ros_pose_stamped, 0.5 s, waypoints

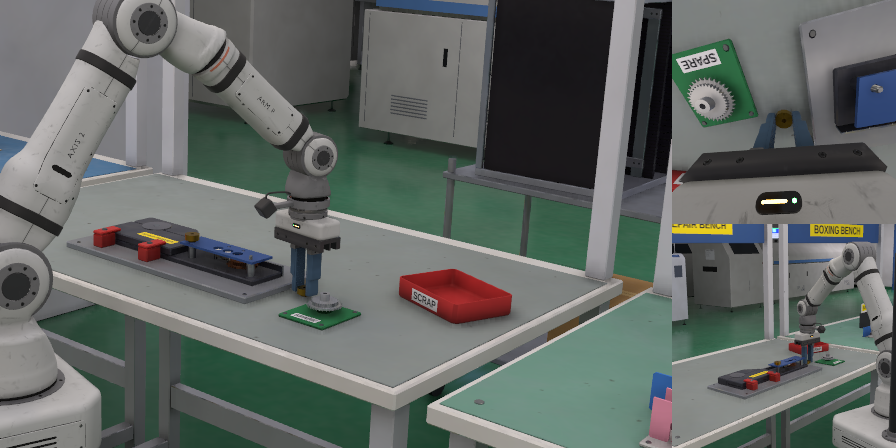R 563 -15 18, 0 0 -100, -15 99 0, 23. Camera -448 -1467 592, 57 78 -25, 81 -58 5
pose: {position: {x: 0.5632, y: -0.0154, z: 0.0180}, orientation: {x: 0.073, y: -0.997, z: 0.001, w: 0.000}}
gripper: {position: 0.0231}

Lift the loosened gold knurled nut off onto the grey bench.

pose: {position: {x: 0.5629, y: -0.0149, z: 0.0143}, orientation: {x: 0.073, y: -0.997, z: 0.001, w: 0.000}}
gripper: {position: 0.0371}
